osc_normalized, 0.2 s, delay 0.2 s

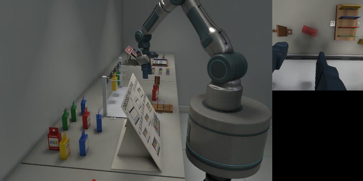R 469 -357 162, -9 1 -100, 12 99 0, 63. Base. Camera 127 1090 611, 25 -90 -34, -96 -27 1

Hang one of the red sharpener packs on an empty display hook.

[-0.072, -0.007, -0.089, 0.000, 0.000, 0.000, -0.40, 0.000, 0.000, 0.000]
